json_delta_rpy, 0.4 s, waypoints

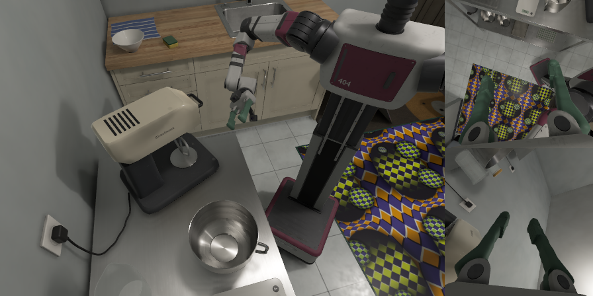R 322 -301 277, 95 31 11, -28 63 73, 36. L 249 291 589, 42 -14 -90, -23 -97 4, 100. Camera 846 -19 878, -52 -34 -78, -52 85 -2

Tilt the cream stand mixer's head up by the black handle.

{"right": {"position": {"x": -34.4, "y": -39.1, "z": -15.1}, "rotation": {"roll": 16.1, "pitch": -5.8, "yaw": -21.4}}, "left": {"position": {"x": 0.9, "y": 3.0, "z": -0.8}, "rotation": {"roll": -0.1, "pitch": 0.0, "yaw": 0.1}}}
